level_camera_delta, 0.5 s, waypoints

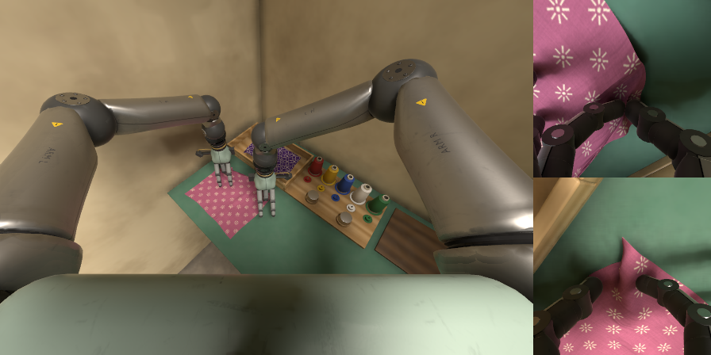R -7 636 355, -1 100 1, 9 1 -100, 28, tips 0 -26 146, 23 103 129, 0 20 147, -23 101 131. L -179 640 475, 1 100 -1, -6 1 100, 0, tips 0 11 144, 23 -78 145, 0 -4 144, -23 -78 145. Base. Head 0 56. Camera 1459, 0 83 56, 100 0 0

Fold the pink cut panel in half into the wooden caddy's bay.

R502501500498501499472t500513497i500489509m500486497r500489508 L498499500500500500500t500489494i500500500m500517491r500500500 B500500500
